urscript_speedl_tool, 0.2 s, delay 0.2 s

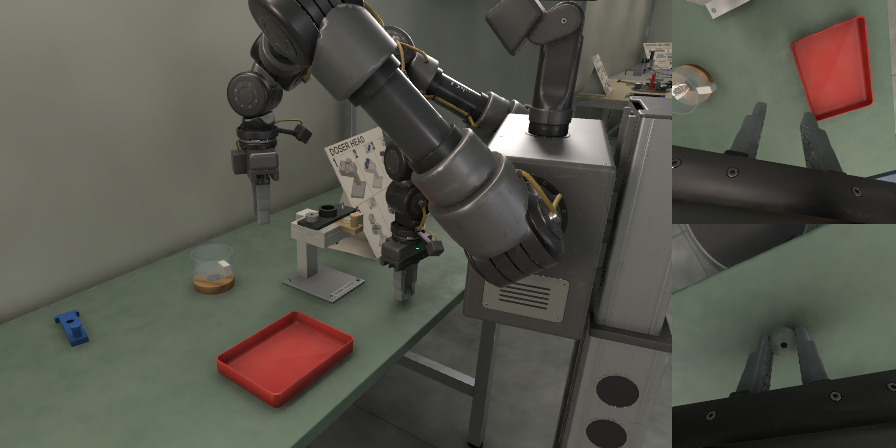R 147 546 963, 1 100 0, -71 0 -70, 25. L -131 330 862, 0 100 0, 30 0 -95, 37. Camera 570, 0 38 93, 100 0 0

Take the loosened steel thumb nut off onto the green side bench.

speedl(in_tool([-0.003, 0.000, 0.022, 0.00, 0.00, 0.00]), a=5) # right
rq_move(219) # right
speedl(in_tool([0.000, 0.000, 0.000, 0.00, 0.00, 0.00]), a=5) # left
rq_move(169) # left
